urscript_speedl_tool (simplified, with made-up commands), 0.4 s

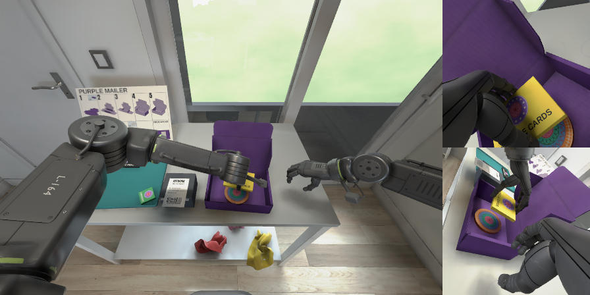R 252 477 303, -12 99 8, -83 -14 54, 40, tips 13 13 104, 18 66 105, 3 65 105, -11 66 102, -23 67 92. L 70 510 347, 0 100 0, -26 0 -97, 69, tips 12 1 105, 18 -82 106, 3 -81 105, -10 -81 102, -23 -79 90. Base. Head 0 45. Camera 1419, 0 71 71, 100 0 0

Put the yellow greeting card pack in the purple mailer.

right: speedl(in_tool([0.000, 0.000, 0.000, 0.00, 0.00, 0.00]), a=5)
right: rq_move(130)
right: set_thumb([0.000, 0.000, 0.000])
right: set_index([0.000, 0.000, 0.000])
right: set_middle([0.000, 0.000, 0.000])
right: set_ring([0.000, 0.000, 0.000])
right: set_little([0.000, 0.000, 0.000])
left: speedl(in_tool([-0.002, -0.003, 0.047, 0.00, 0.00, 0.00]), a=5)
left: rq_move(83)
left: set_thumb([0.000, 0.000, 0.000])
left: set_index([0.000, 0.000, 0.000])
left: set_middle([0.000, 0.000, 0.000])
left: set_ring([0.000, 0.000, 0.000])
left: set_little([0.000, 0.000, 0.000])
set_base([0.000, 0.000, 0.000])
set_head([0.00, 0.00])
